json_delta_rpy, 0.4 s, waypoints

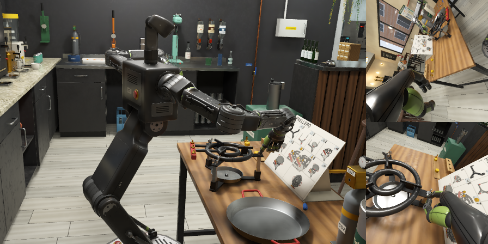R 385 -416 153, -30 3 -95, 63 75 -18, 0, tips 33 78 94, 27 111 121, 5 40 64, -10 38 58, -22 38 54. L 404 428 311, 42 -3 -91, -14 99 -10, 26, tips 16 -26 125, 24 -67 125, 6 -67 125, -10 -40 66, -21 -39 60. Base. Camera -682 -1525 734, 48 83 -28, 87 -49 5

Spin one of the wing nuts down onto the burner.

{"right": {"position": {"x": -3.0, "y": 10.9, "z": 10.0}, "rotation": {"roll": 0.0, "pitch": -0.3, "yaw": 0.2}, "thumb": {"thumb_x": -0.1, "thumb_y": 0.1, "thumb_z": -0.1}, "index": {"index_x": 3.3, "index_y": -1.3, "index_z": 0.7}, "middle": {"middle_x": 0.0, "middle_y": -0.3, "middle_z": 0.7}, "ring": {"ring_x": -0.1, "ring_y": 0.0, "ring_z": -0.2}, "little": {"little_x": -0.2, "little_y": -0.7, "little_z": 0.7}}, "left": {"position": {"x": -0.4, "y": 0.9, "z": -0.2}, "rotation": {"roll": -0.2, "pitch": 0.0, "yaw": 0.0}, "grip": 0.28, "thumb": {"thumb_x": -0.3, "thumb_y": 0.5, "thumb_z": -0.4}, "index": {"index_x": 0.0, "index_y": -0.4, "index_z": 0.1}, "middle": {"middle_x": -0.1, "middle_y": -0.5, "middle_z": 0.7}, "ring": {"ring_x": -0.1, "ring_y": -0.9, "ring_z": -0.7}, "little": {"little_x": 0.3, "little_y": 0.1, "little_z": 0.1}}, "base": {"forward": -0.1, "left": 0.0, "turn_left": 0.0}}
